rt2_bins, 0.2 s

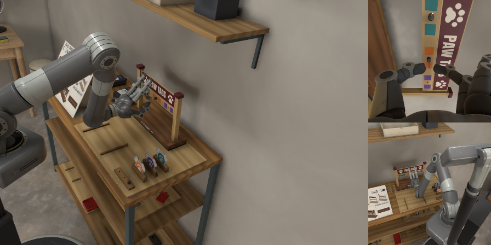R 686 -170 191, 90 -44 3, -3 1 100, 16, tips 0 -21 158, 30 122 159, 0 19 160, -30 125 157. Base. Camera -377 -841 937, 75 33 -57, 47 -88 10

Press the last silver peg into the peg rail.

0 122 130 128 128 128 128 228 128 128 128 128 128 128 128 128 128 128 128 128 128 128 128
